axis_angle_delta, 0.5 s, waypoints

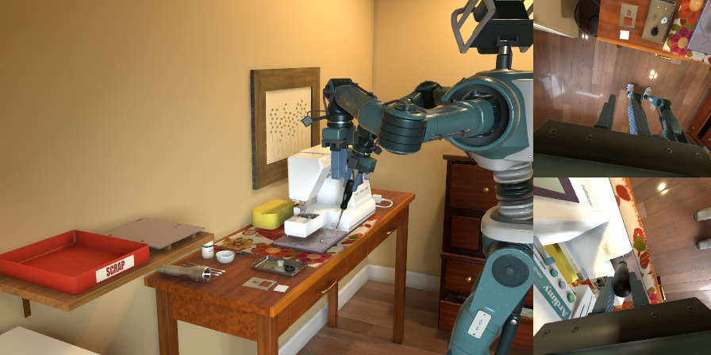R 511 -139 952, 30 -3 -95, -95 12 -30, 25. L 357 328 1098, 0 0 -100, -1 -100 0, 23. Base. Camera -177 1588 1382, 50 -84 -21, -86 -51 -2

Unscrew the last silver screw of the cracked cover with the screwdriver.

right position: -0.1 0.0 0.5; rotation: -0.30 0.01 0.95 14.1; gripper: 0.0
left position: 0.0 0.0 0.0
base: 0.0 0.0 0.0
